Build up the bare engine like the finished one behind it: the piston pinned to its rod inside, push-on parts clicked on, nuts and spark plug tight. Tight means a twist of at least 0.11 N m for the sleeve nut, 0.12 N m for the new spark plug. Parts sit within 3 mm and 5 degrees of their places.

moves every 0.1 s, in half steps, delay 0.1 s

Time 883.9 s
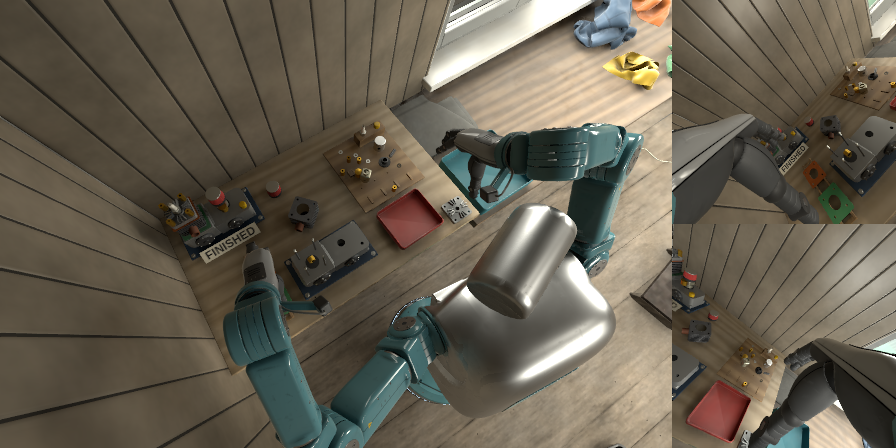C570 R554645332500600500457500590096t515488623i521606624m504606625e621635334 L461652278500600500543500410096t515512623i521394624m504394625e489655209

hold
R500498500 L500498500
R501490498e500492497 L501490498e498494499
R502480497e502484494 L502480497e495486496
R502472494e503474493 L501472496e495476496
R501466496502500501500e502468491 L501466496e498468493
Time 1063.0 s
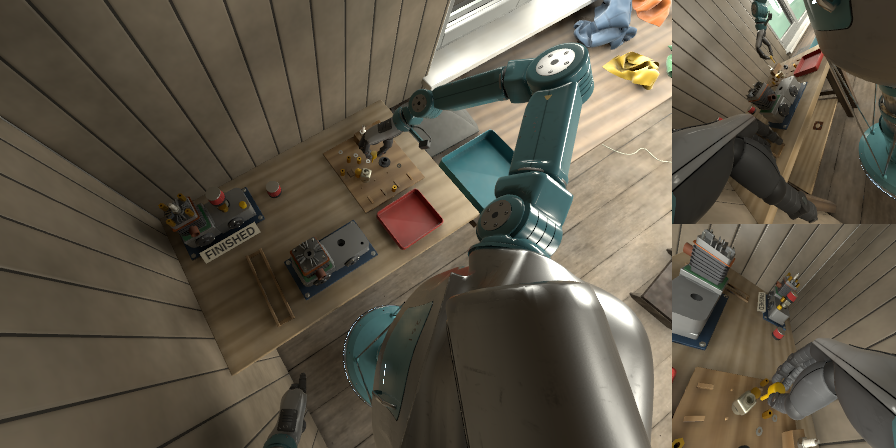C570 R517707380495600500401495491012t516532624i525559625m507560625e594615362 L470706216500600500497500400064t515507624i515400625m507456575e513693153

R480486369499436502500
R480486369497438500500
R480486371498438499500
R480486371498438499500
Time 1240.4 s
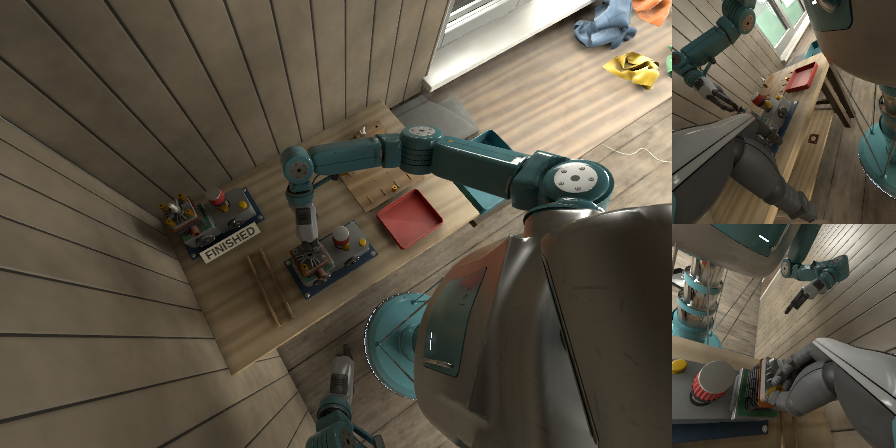C570 R474698313500600500501500400006t516535624i524555625m506558625e539655352 L495706233500600500496500400064t515507624i515400625m507456575e537693168

R500498500500572500500t501520493m499490496
R499498502500572500500t503517494m499490495
R497498500499572502500t504515495i498493497
R497498500499574502500t506517494i498492497m500490495
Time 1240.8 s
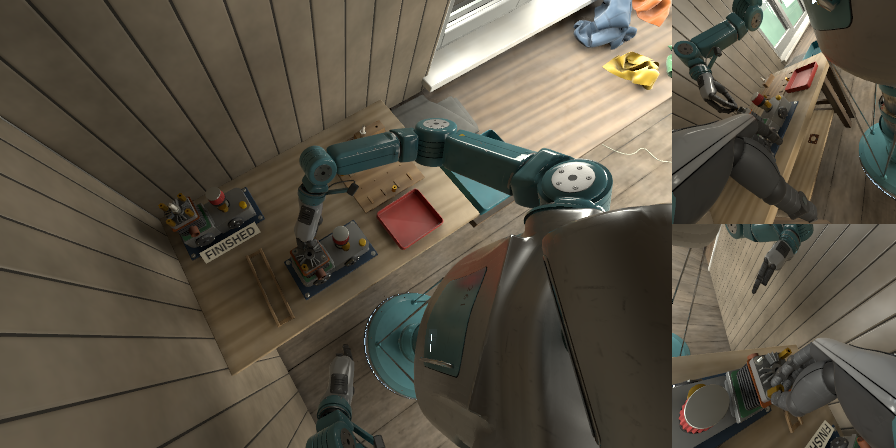C570 R474698314501600501455501411004t512537624i524554625m506558625e549658359 L495706233500600500496500400064t515507624i515400625m507456575e537693168

R497498500499574502500t507519493m500489495
R497498500500572500500t508521491i497491496m500487493
R497498500500572500500
R496498502500574500500
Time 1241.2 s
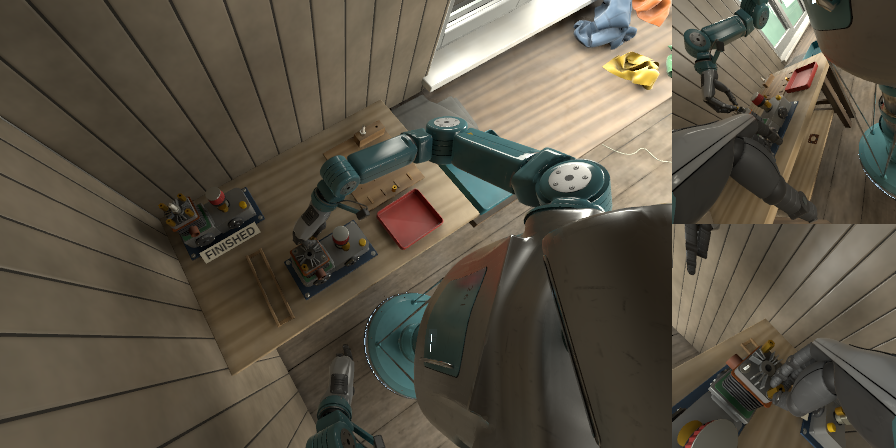C570 R475698313500600500416500445003t511537623i524553624m506558625e556661362 L495706233500600500496500400064t515507624i515400625m507456575e537693168

R496498502500574500500t510521492i498493497
R496498505500564500500
R496496505500546500500t513521492m498485492
R500500500500496500500
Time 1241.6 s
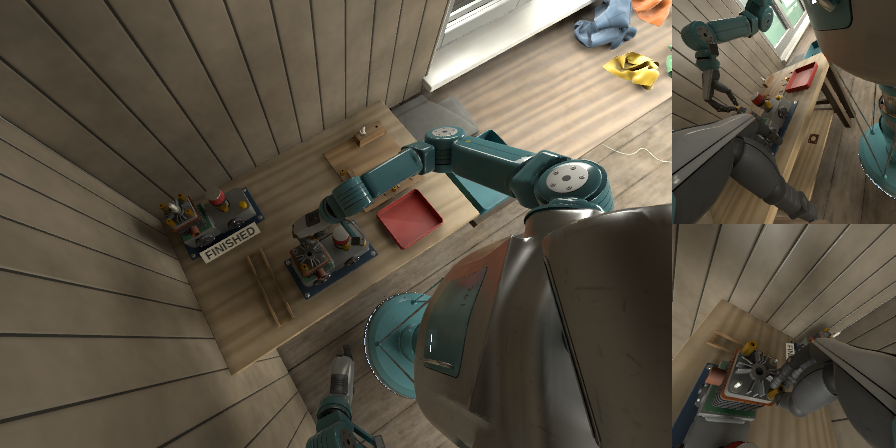C570 R474699313500600500400500492002t508538623i524551624m507559625e556666358 L495706232500600500496500400064t515507624i515400625m507456575e537693168

hold
R499500502t515521492
hold
hold
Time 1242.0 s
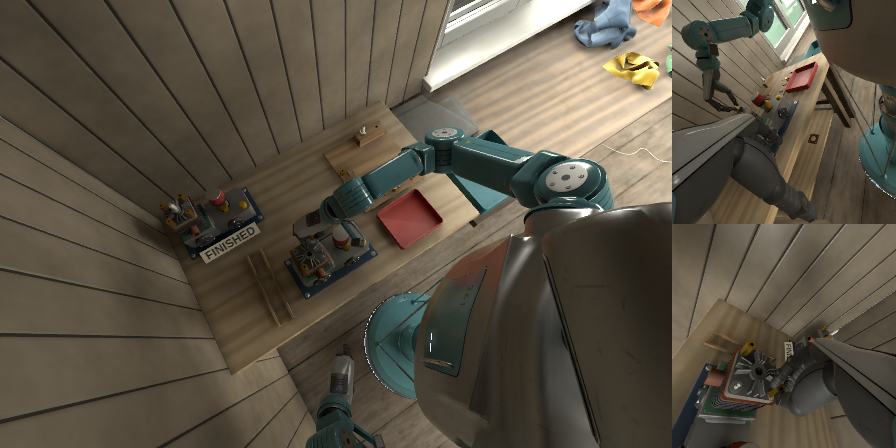C570 R475699313500600499401499490001t509538623i524551624m505558624e556666359 L495706233500600500496500400064t515507624i515400625m507456575e537693168

Rt513518493m501488494
Rt506508498i499498499m501495498
Rt500499500i500501500m499500500
Rt500499500i500501500m499501500
Rt501499500i500502500m499501500
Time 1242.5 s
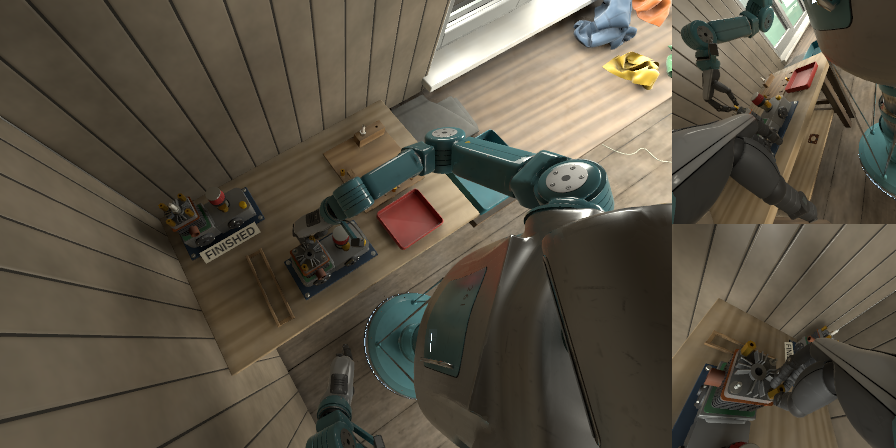C570 R475699313500600499401500489004t508536623i524552624m505559625e556666359 L495706232500600500496500400064t515507624i515400625m507456575e537693168

Rt501498500i500503500m500502500
Rt502496500i501506501m500504500
Rt504490500i500516501m501511500
Rt505490501i500518501m501509500
Rt504494501i499511500m502504500
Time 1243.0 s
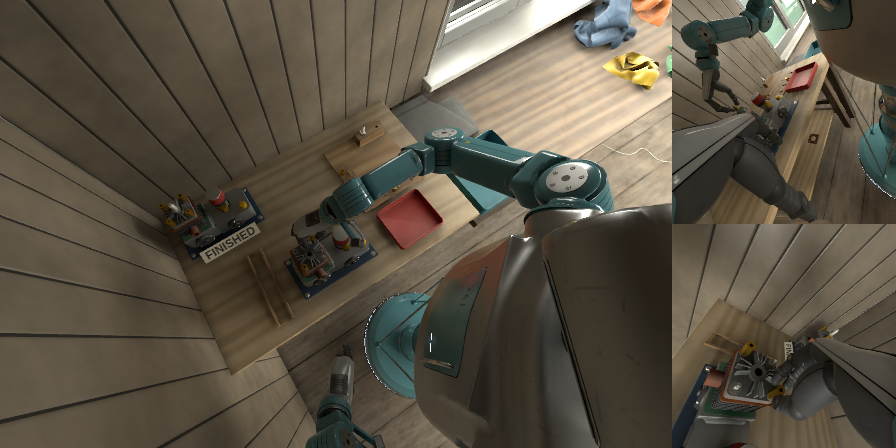C570 R474699313500600500401500490015t510531623i525559625m504564625e556666358 L495706232500600500496500400064t515507624i515400625m507456575e537693168

Ri499503500
R500488500i499498500
R502472501t501500500
R505458519500508500500
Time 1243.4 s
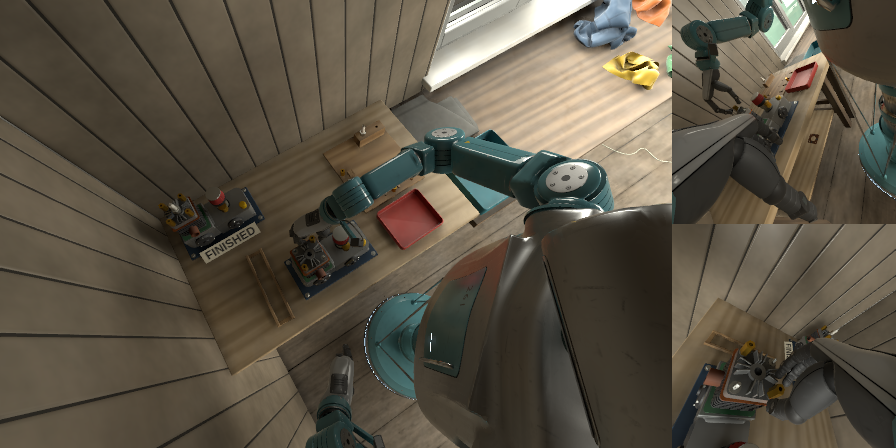C570 R474698313500600500401500490029t514525624i524569625m506568625e556666359 L495706233500600500496500400064t515507624i515400625m507456575e537693168

R510456542502518501500
R517484565502528501500
R522522579500534503500
R522548587500536503500
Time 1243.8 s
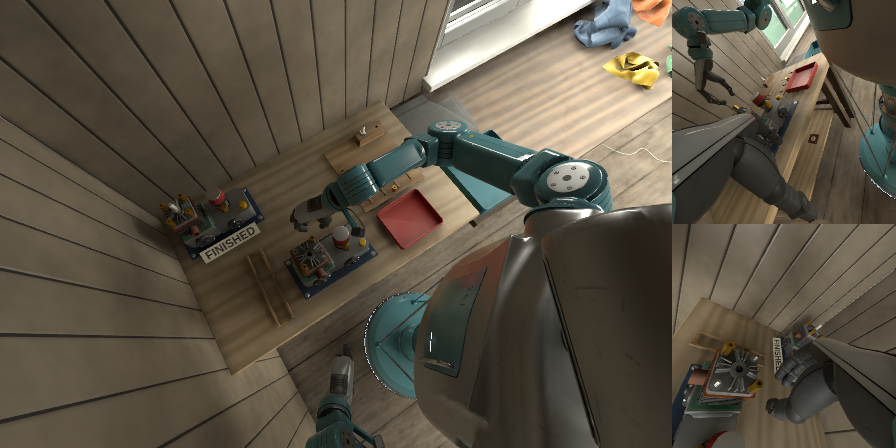C570 R476691321499600500400499501028t515525624i523568625m506568625e558663362 L495706232500600500496500400064t515507624i515400625m507456575e537693168

R522554587503536502500
R522554587503538502500
R521552589502538504500e548504513
R523552590502538504500e544502512
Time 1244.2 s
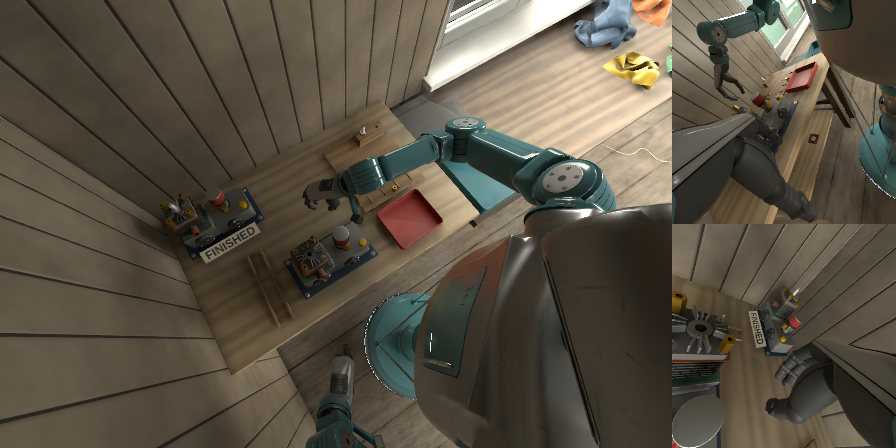C570 R481701339497600502404497528028t515525624i523568625m506568625e570666366 L495706233500600500496500400064t515507624i515400625m507456575e537693168

R524554588502538501500
R522554587502536501500
R522552587503536502500
R522552587503538502500
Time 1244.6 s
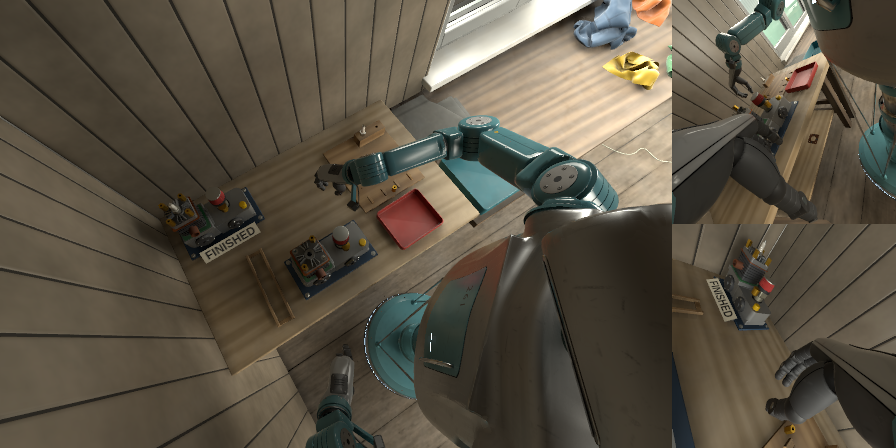C570 R486712358496600503415495553028t515525624i523568625m506568625e578667367 L495706233500600500496500400064t515507624i515400625m507456575e537693168

R522552587502538504500
R521552586502536504500
R521550583503534502500
R517540565502528501500e498506496
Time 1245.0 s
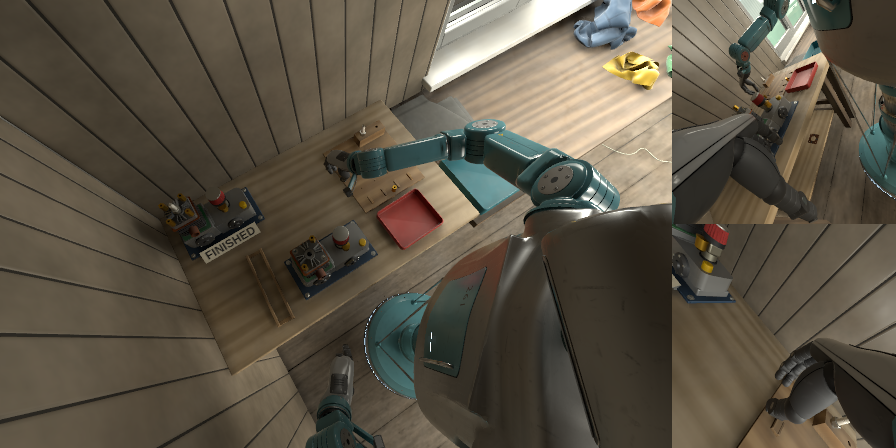C570 R490723376495600506433493573028t515525624i523568625m506568625e582669366 L495706233500600500496500400064t515507624i515400625m507456575e537693168

R512528546502520501500e497502498
R506516528502512501500
R503508515502508501500
hold
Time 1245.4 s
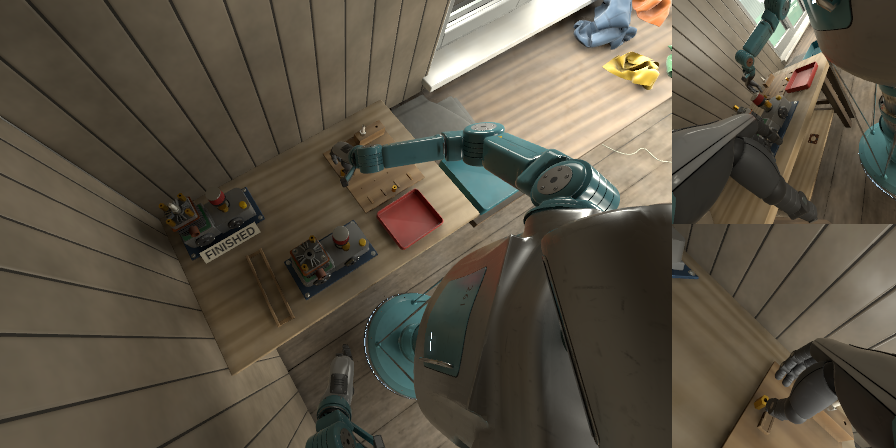C570 R493730387495600507445491583028t515525624i523568625m506568625e582670365 L495706233500600500496500400064t515507624i515400625m507456575e537693168

hold
R500500500
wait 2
R500510500
R501522498500498500500
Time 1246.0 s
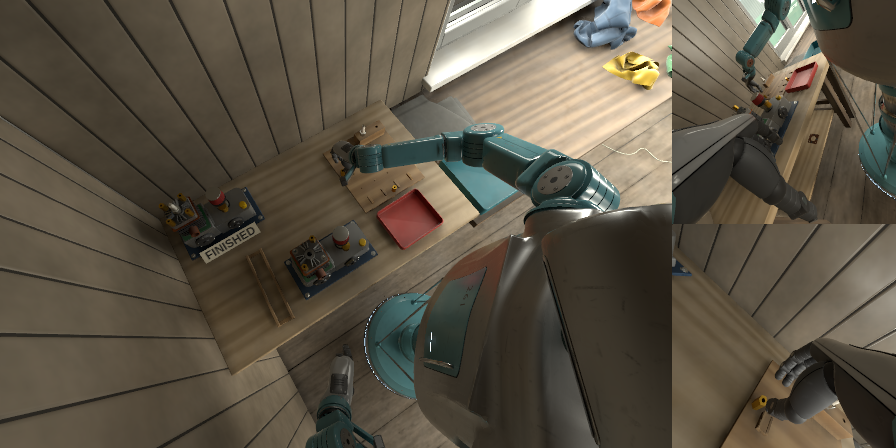C570 R493730388495600508446491584028t515525624i523568625m506568625e582671365 L495706233500600500496500400064t515507624i515400625m507456575e537693168

R502536497
R501540498
R502536501
R500526500
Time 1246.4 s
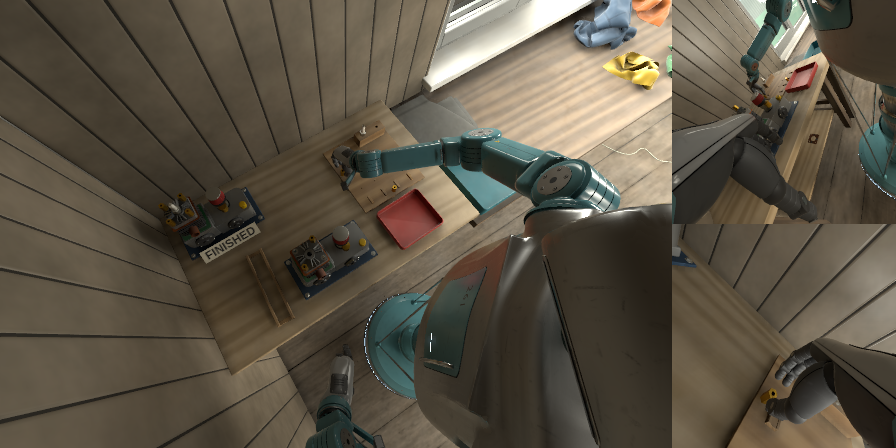C570 R494738388495600508446491584028t515525624i523568625m506568625e581673363 L495706233500600500496500400064t515507624i515400625m507456575e537693168

R500516500
R500510500
hold
hold
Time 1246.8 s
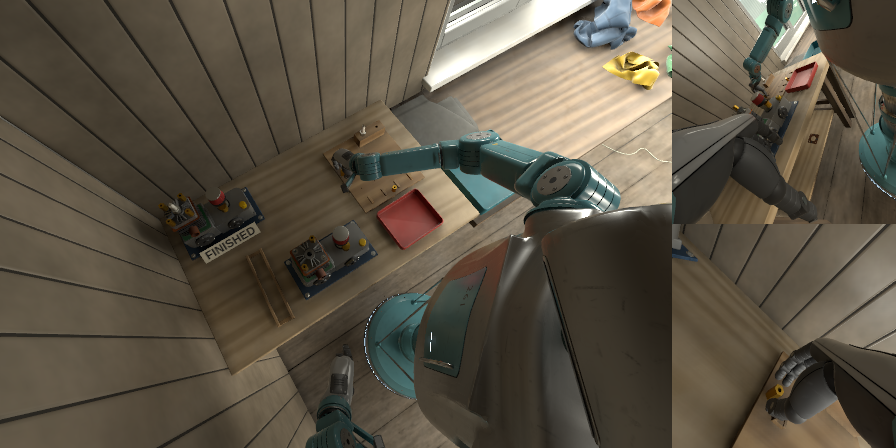C570 R494741388495600508446491584028t515525624i523568625m506568625e580674362 L495706233500600500496500400064t515507624i515400625m507456575e537693168

hold
Rt500504500i500497500m500496500
hold
Rt500504500m500496500
Rt500504500i500497500m500496500
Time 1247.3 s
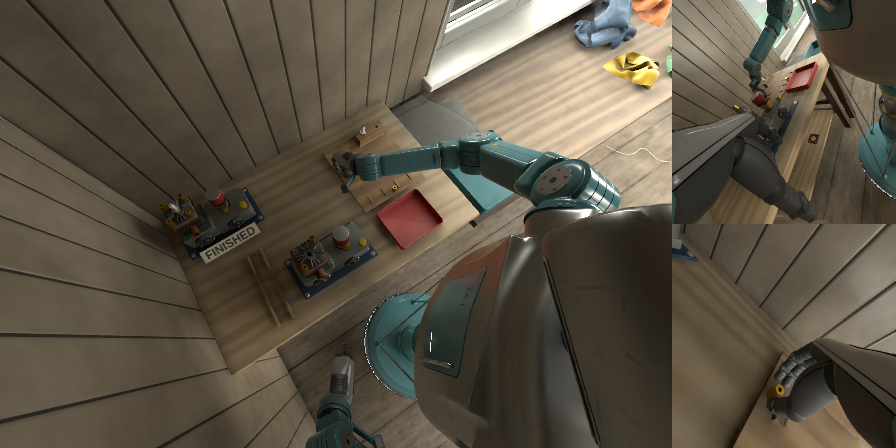C570 R494741388495600508446491584022t515528624i523566625m506565625e580674362 L495706233500600500496500400064t515507624i515400625m507456575e537693168

Rt500504500m500496500
Ri500497500m500496500
Rt500504500i500497500m500495500
Rt500504500i500497500m500496500
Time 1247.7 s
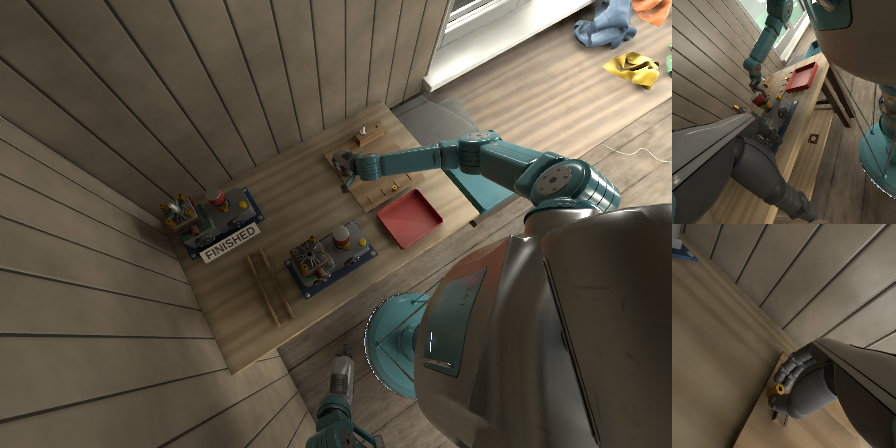C570 R494741388495600508446491584014t515532624i523563625m506560625e580674362 L495706233500600500496500400064t515507624i515400625m507456575e537693168

Rt500504500i500497500m500495500
Rt500499500i500497501m500501500
Ri500496501
Rt500506498i500499499m500497498
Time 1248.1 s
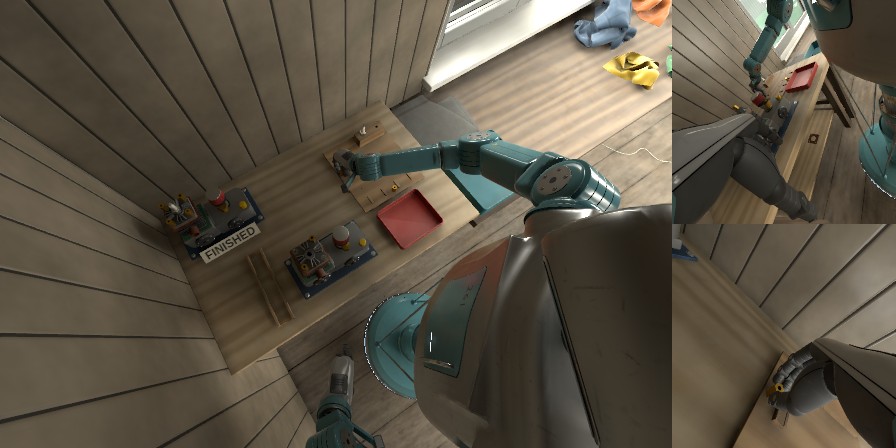C570 R494741388495600508446491584010t515533625i524560626m506558625e580674362 L495706233500600500496500400064t515507624i515400625m507456575e537693168

Rt501513496i499498498m500493498
Rt501511497m500495498
R500492500t501510498i499497499m499496499
R500476500t501509497i499495498m499495498
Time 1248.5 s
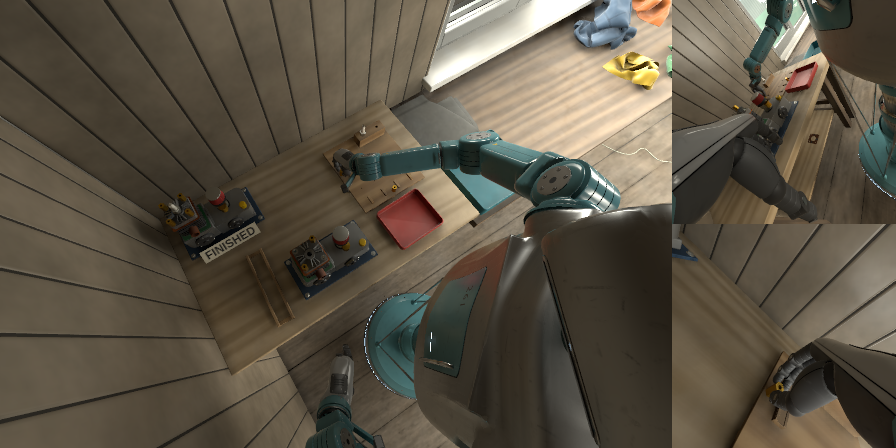C570 R494741388495600508446491584007t515536624i523560625m507557625e580674362 L495706233500600500496500400064t515507624i515400625m507456575e537693168

R499450492500492500500
R498424478500478500500t501509497
R494418459500460500500e530456539
R492432443500444500500t501510497e528452538
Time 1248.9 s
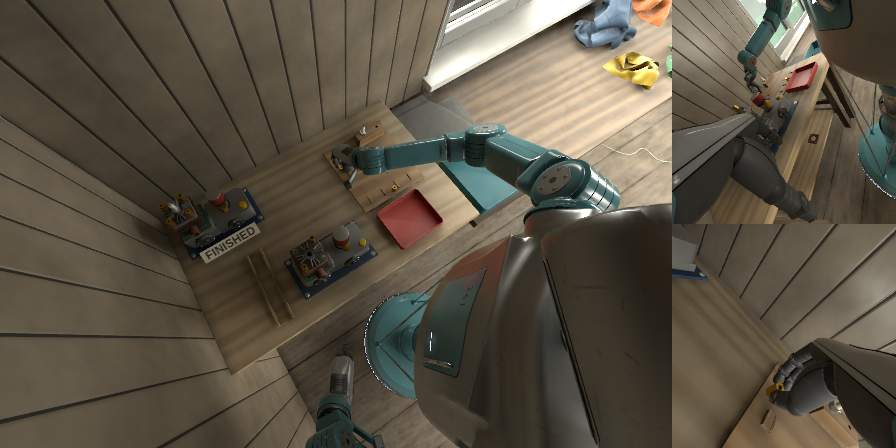C570 R493729385494600507437491577007t515536624i523560625m506556625e583671365 L495706233500600500496500400064t515507624i515400625m507456575e537693168

R491448431500434500500t501512496i499494498m500495497
R492456427498430499500t501513496i499493498m500494497
R490458426498428499500t501514495
R489458427500428500500
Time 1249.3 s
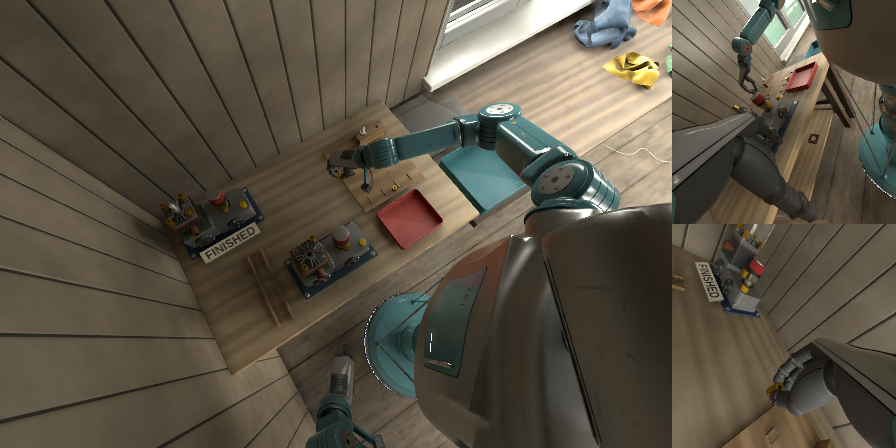C570 R491718370492600504409491540006t516537624i523560625m506556624e589662372 L495706233500600500496500400064t515507624i515400625m507456575e537692168

R489460427499430502500i499492498
R489460427497430500500
R489458430498430499500
R488458429500428500500
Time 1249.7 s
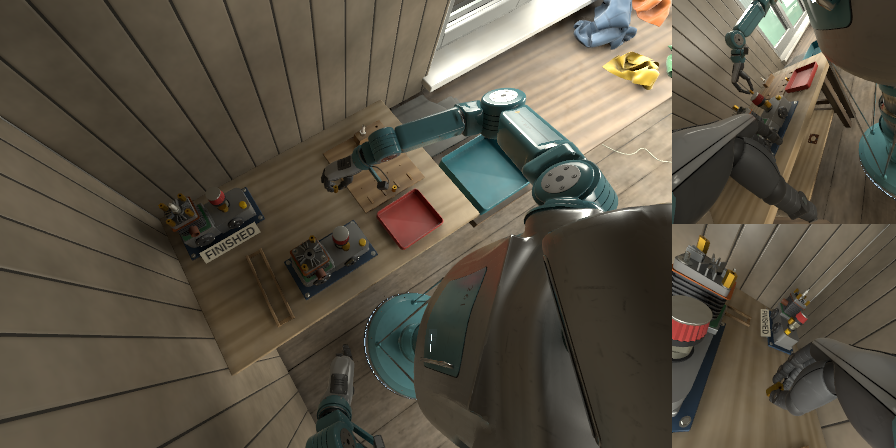C570 R489709355491600500401491491006t516537624i524560625m506556624e588655376 L495706233500600500496500400064t515507624i515400625m507456575e537692168

R488458429500428500500
R488458426498430499500
R486458428498430499500
R488460429497430500500t500511496i499493497m500495498
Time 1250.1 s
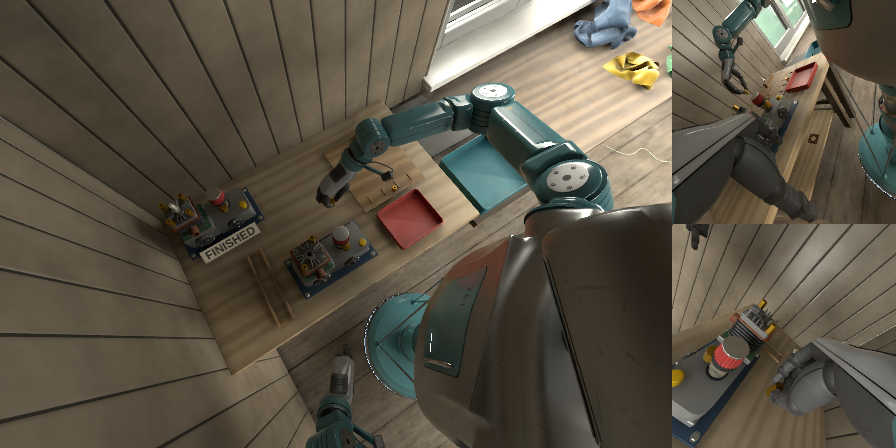C570 R487701340493600496418492444006t516537624i524560625m506556624e580651376 L495706233500600500496500400064t515507624i515400625m507456575e537692168

R489460427499430502500t500512496m500494498
R489458427500430500500t500513495i499492497
R489458427500430500500
R488460429500430500500t500512496i498494498
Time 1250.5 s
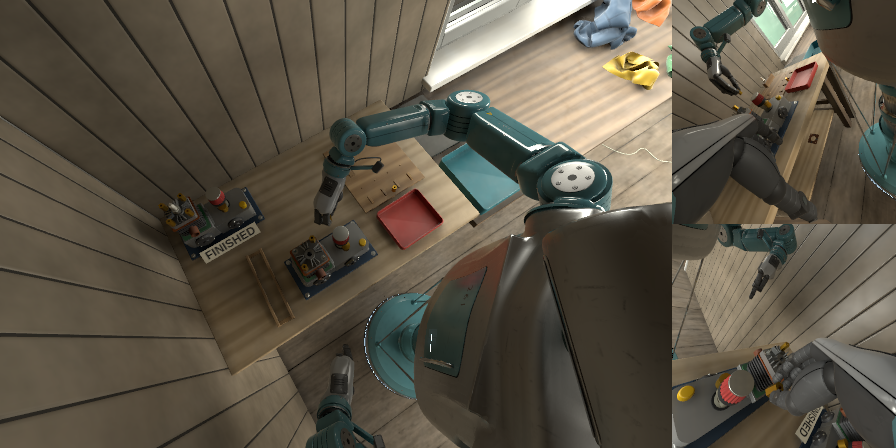C570 R485692325496600492456491411006t515537624i524559625m507556625e565652372 L495706233500600500496500400064t515507624i515400625m507456575e537692168

R488460429500430500500t501513496i498493498
R489460427500430500500
R489476430500434500500
R490504436501440498500e424484434
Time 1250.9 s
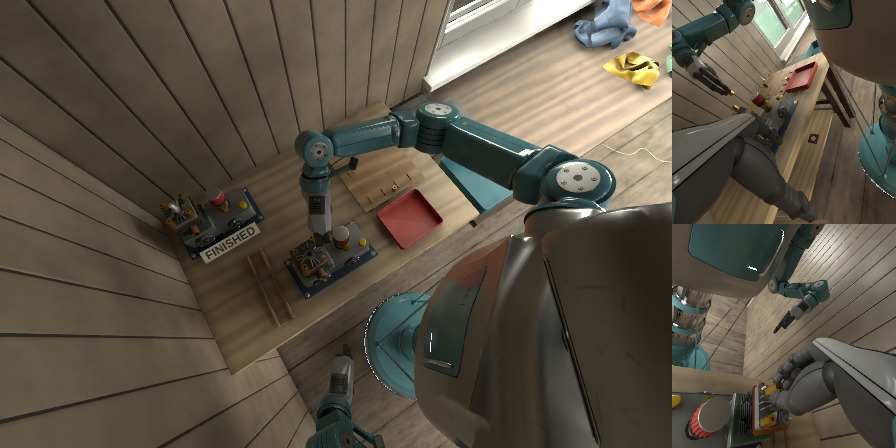C570 R483684310500600490505490401006t515537624i524560625m507556625e546649362 L495706233500600500496500400064t515507624i515400625m507456575e537692168

R493530454501456498500
R496540476500478500500
R499536494
R500522500
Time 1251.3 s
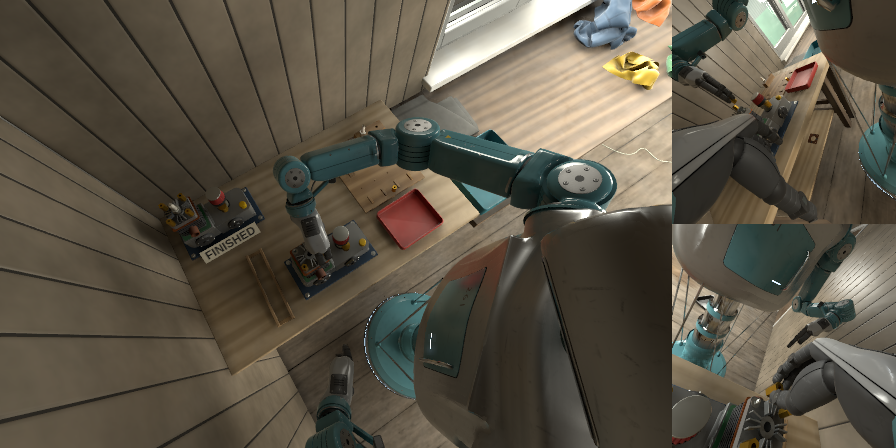C570 R481690301503600491531491405006t515537624i524560625m507556625e535648351 L495706232500600500496500400064t515507624i515400625m507456575e537693168

R500512500502500501500
R500504500
hold
hold
